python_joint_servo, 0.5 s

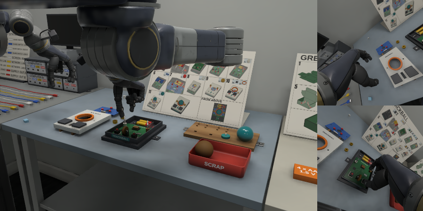R joints 14 86 -95 123 48 -100 106, 366 -9 104, 0 -1 -100, 100 0 0, 23, tips 15 21 124, 15 73 125, 6 44 74, -10 40 66, -21 39 59. L joints 93 97 -83 133 74 -63 47, 377 283 164, 0 0 -100, -100 0 0, 69, tips 15 -5 124, 24 -88 126, 6 -89 126, -10 -40 66, -21 -39 60. Torso joints 519. Base. Camera -270 -466 382, 83 45 -32, 48 -88 0
right.servo_j([0.250, 1.494, -1.656, 2.141, 0.841, -1.742, 1.847])
right.gripper.move(0.023)
right.move_thumb(0.015, 0.021, 0.124)
right.move_index(0.015, 0.073, 0.125)
right.move_middle(0.006, 0.044, 0.074)
right.move_ring(-0.010, 0.040, 0.066)
right.move_little(-0.021, 0.039, 0.059)
left.servo_j([1.615, 1.689, -1.448, 2.316, 1.286, -1.103, 0.819])
left.gripper.move(0.069)
left.move_thumb(0.015, -0.005, 0.124)
left.move_index(0.024, -0.088, 0.126)
left.move_middle(0.006, -0.089, 0.126)
left.move_ring(-0.010, -0.040, 0.066)
left.move_little(-0.021, -0.039, 0.060)
torso.move(0.519)
base.move(0.000, 0.000, 0.000)

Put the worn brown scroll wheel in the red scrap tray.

right.servo_j([0.230, 1.461, -1.712, 2.124, 0.789, -1.718, 1.875])
right.move_thumb(0.016, 0.020, 0.124)
right.move_middle(0.006, 0.044, 0.075)
right.move_ring(-0.010, 0.040, 0.067)
left.servo_j([1.660, 1.659, -1.496, 2.345, 1.239, -1.077, 0.806])
left.move_middle(0.006, -0.088, 0.126)
left.move_ring(-0.010, -0.041, 0.065)
